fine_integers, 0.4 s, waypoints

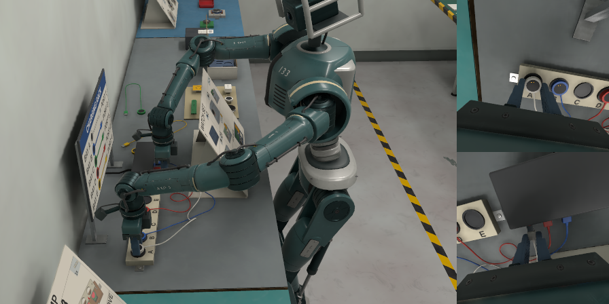R 490 33 898, 0 1 -100, -1 -100 -1, 14. L 549 373 895, 0 -1 -100, -4 -100 1, 32. Base. Camera 349 1491 1951, -4 -83 -56, -100 4 0
49010,3251,89761,-31337,151,-38,1428,54927,37271,89491,31326,-678,-12,3212,0,0,0

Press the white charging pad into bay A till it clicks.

48998,3262,89792,-31336,152,-39,32,54916,37316,88626,31327,-674,-8,0,1,-9,0
